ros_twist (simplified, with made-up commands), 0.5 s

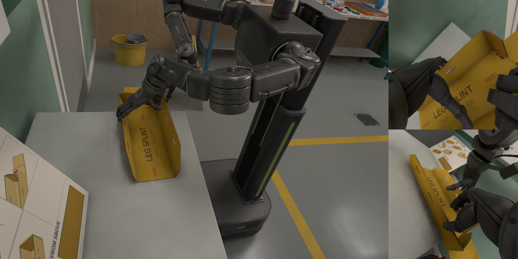R 430 2 881, 21 17 -96, 76 59 27, 36, tips 13 15 104, 17 63 105, 3 63 105, -11 63 102, -23 65 92. L 521 71 874, -17 0 -99, -99 -1 17, 81, tips 13 31 89, 18 -111 89, 4 -111 91, -11 -111 88, -26 -105 70. Base. Camera 607 810 1460, -29 -71 -65, -96 25 15

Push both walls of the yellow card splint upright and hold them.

right_twist: {linear: {x: 0.042, y: 0.001, z: -0.001}, angular: {x: 0.00, y: 0.00, z: 0.00}}
right_gripper: {position: 0.036}
right_thumb: {thumb_x: 0.000, thumb_y: 0.000, thumb_z: 0.000}
right_index: {index_x: 0.000, index_y: 0.000, index_z: 0.000}
right_middle: {middle_x: 0.000, middle_y: 0.000, middle_z: 0.000}
right_ring: {ring_x: 0.000, ring_y: 0.000, ring_z: 0.000}
right_little: {little_x: 0.000, little_y: 0.000, little_z: 0.000}
left_twist: {linear: {x: -0.036, y: -0.001, z: -0.002}, angular: {x: 0.00, y: -0.02, z: 0.00}}
left_gripper: {position: 0.081}
left_thumb: {thumb_x: 0.000, thumb_y: 0.000, thumb_z: 0.000}
left_index: {index_x: -0.002, index_y: 0.001, index_z: 0.002}
left_middle: {middle_x: 0.000, middle_y: 0.000, middle_z: 0.000}
left_ring: {ring_x: 0.000, ring_y: 0.000, ring_z: 0.000}
left_little: {little_x: 0.000, little_y: 0.000, little_z: 0.000}
cmd_vel: {linear: {x: 0.000, y: 0.000}, angular: {z: 0.000}}
